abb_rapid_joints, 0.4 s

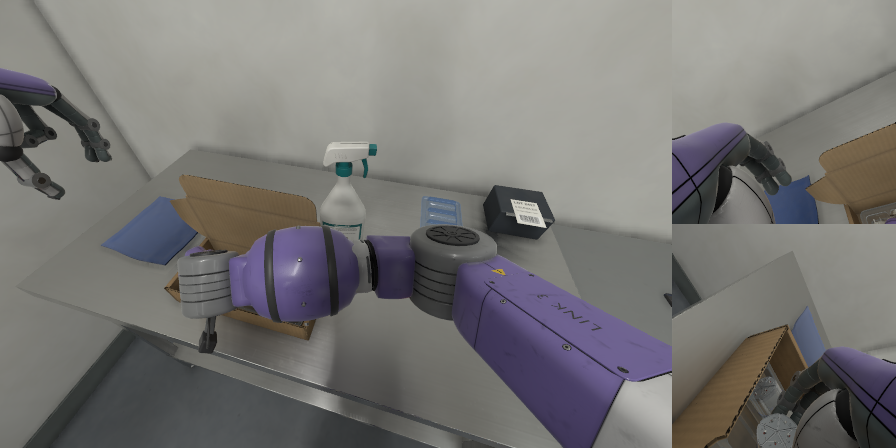R joints 90 -5 -93 93 20 -70 21, 444 224 54, 51 -16 -85, 29 96 -1, 29, tips 16 24 124, 24 68 125, 6 68 125, -10 43 55. L joints 18 98 34 126 87 -77 41, 430 321 320, 0 0 -100, -100 0 0, 59, tips 15 -9 124, 23 -83 125, 6 -84 125, -10 -40 66. Torso joints 416. Base. Head 0 47. Camera 171 0 497, 68 0 -73, 0 -100 0
T_ROB_R: MoveAbsJ [89.8,-4.8,-92.5,93.0,19.7,-69.7,21.4], vmax, fine, tool0;
T_ROB_R: g_MoveTo 29.5;
T_ROB_R: Set_thumb [15.6,23.5,124.5];
T_ROB_R: Set_index [23.9,68.3,125.1];
T_ROB_R: Set_middle [5.8,67.6,124.6];
T_ROB_R: Set_ring [-9.9,42.9,55.5];
T_ROB_L: MoveAbsJ [17.6,97.7,34.4,126.2,86.8,-76.7,41.5], vmax, fine, tool0;
T_ROB_L: g_MoveTo 59.2;
T_ROB_L: Set_thumb [15.3,-9.4,124.2];
T_ROB_L: Set_index [23.2,-83.5,125.3];
T_ROB_L: Set_middle [6.4,-83.7,125.5];
T_ROB_L: Set_ring [-9.9,-40.3,65.6];
Set_torso [416.0];
Set_base [0.0,0.0,0.0];
Set_head [0.1,46.9];

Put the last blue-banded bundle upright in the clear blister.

T_ROB_R: MoveAbsJ [88.9,-4.8,-93.1,92.2,18.7,-68.8,21.6], vmax, fine, tool0;
T_ROB_R: g_MoveTo 14.9;
T_ROB_R: Set_thumb [17.6,44.7,119.1];
T_ROB_R: Set_index [22.2,55.5,121.4];
T_ROB_R: Set_middle [6.2,59.6,121.9];
T_ROB_R: Set_ring [-9.8,42.3,56.0];
T_ROB_L: MoveAbsJ [17.5,97.6,34.3,126.2,86.8,-76.7,41.5], vmax, fine, tool0;
T_ROB_L: Set_thumb [15.0,-9.9,124.2];
T_ROB_L: Set_index [23.2,-83.6,125.3];
T_ROB_L: Set_middle [6.4,-83.6,125.5];
T_ROB_L: Set_ring [-9.9,-40.3,65.7];
